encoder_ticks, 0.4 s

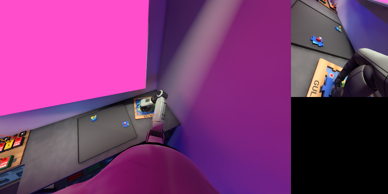R joints 4 27 71 43 -99 -89, 620 100 55, 1 9 -100, -3 100 9, 2, tips 20 40 149, 23 68 151, 8 54 76, -13 51 67. Torso joints 712. Base. Head 9 50. Camera 107 11 868, 64 10 -76, 15 -99 0
2097,2358,2854,2532,918,1033,2,20,40,149,23,68,151,8,54,76,-13,51,67,712,0,0,2048,2146,2614

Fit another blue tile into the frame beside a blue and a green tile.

2096,2357,2836,2529,931,1022,0,22,51,145,24,56,147,8,53,76,-13,51,68,712,0,0,2048,2146,2614
